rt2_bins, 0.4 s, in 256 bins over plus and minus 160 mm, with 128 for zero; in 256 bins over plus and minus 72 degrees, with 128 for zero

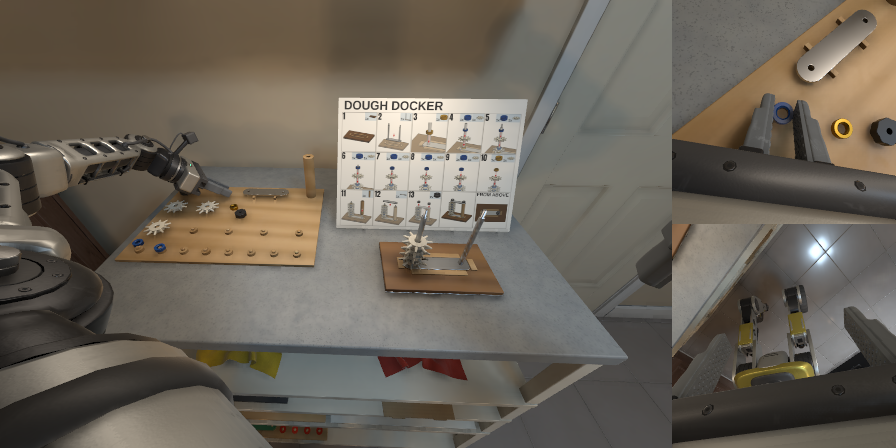R 319 -121 288, 0 0 -100, 0 -100 0, 110. L 424 650 32, 66 -24 -71, -35 -94 0, 20. Base. Head 35 40. Camera 110 49 413, 63 44 -64, 57 -82 0

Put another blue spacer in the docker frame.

0 128 128 128 128 128 128 0 134 78 157 127 128 128 228 128 128 128 128 128
